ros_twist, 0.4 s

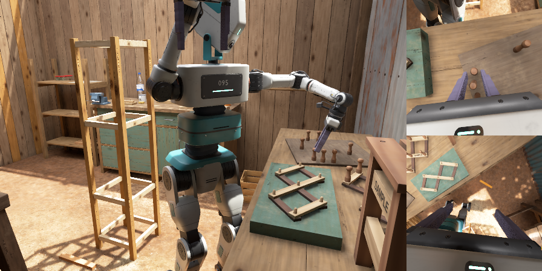R 405 -242 544, 0 0 -100, 0 -100 0, 128. L 267 483 77, -26 -22 -94, -65 76 0, 40. Base. Camera 1126 -659 515, -83 48 -27, 50 87 -1

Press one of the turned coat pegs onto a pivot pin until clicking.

right_twist: {linear: {x: 0.000, y: 0.000, z: 0.000}, angular: {x: 0.00, y: 0.00, z: 0.00}}
right_gripper: {position: 0.128}
left_twist: {linear: {x: -0.026, y: -0.020, z: -0.095}, angular: {x: 0.00, y: 0.00, z: 0.00}}
left_gripper: {position: 0.040}
cmd_vel: {linear: {x: 0.000, y: 0.000}, angular: {z: 0.000}}
